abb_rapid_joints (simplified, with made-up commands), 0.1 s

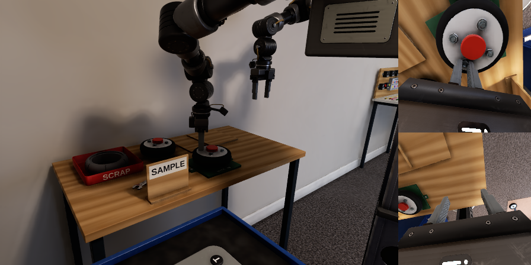R joints 95 44 -116 118 -68 -7 -3, 440 -299 1067, 0 0 -100, -26 -96 0, 70. L joints 73 3 -113 72 -63 -9 18, 500 58 914, 0 0 -100, -62 79 0, 13. Torso joints 944. Base. Camera -46 770 1255, 59 -75 -30, -79 -62 1
T_ROB_R: MoveAbsJ [94.8,43.7,-115.9,117.8,-68.3,-7.2,-2.8], v10, fine, tool0;
T_ROB_R: g_MoveTo 70.1;
T_ROB_L: MoveAbsJ [73.1,3.0,-112.5,72.1,-62.9,-9.0,18.4], v10, fine, tool0;
T_ROB_L: g_MoveTo 12.7;
Set_torso [944.5];
Set_base [0.0,0.0,0.0];

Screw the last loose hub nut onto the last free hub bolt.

T_ROB_R: MoveAbsJ [94.7,43.6,-115.9,117.6,-68.2,-7.2,-2.9], v10, fine, tool0;
T_ROB_L: MoveAbsJ [76.7,0.8,-120.7,73.1,-57.0,-4.2,-8.2], v400, fine, tool0;
T_ROB_L: g_MoveTo 9.4;
